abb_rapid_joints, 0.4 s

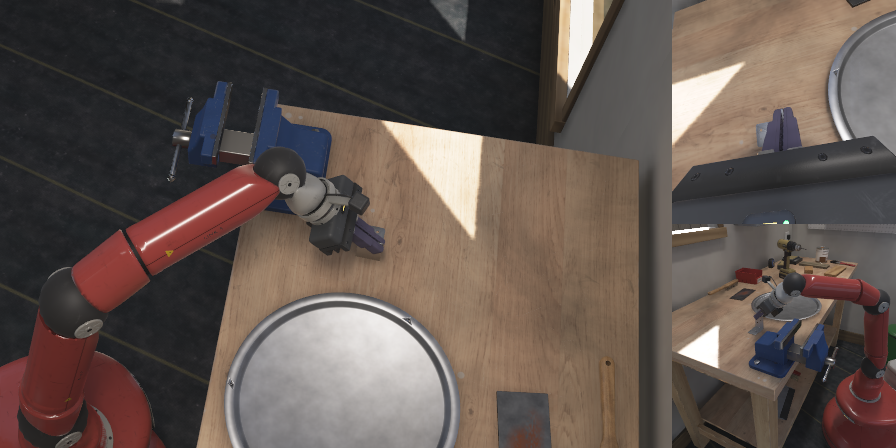R joints 2 9 -4 72 -30 66 46, 596 -160 934, 47 -53 -71, -74 -67 0, 2. Torso joints 195. Camera -5 -658 2435, 34 33 -88, 79 -60 8
MoveAbsJ [2.1,9.0,-4.4,71.6,-30.4,66.0,46.0], vmax, fine, tool0;
g_MoveTo 1.8;
Set_torso [194.7];

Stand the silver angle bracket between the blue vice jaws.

MoveAbsJ [1.5,8.5,-3.5,65.7,-29.3,70.4,42.2], vmax, fine, tool0;
g_MoveTo 0.3;
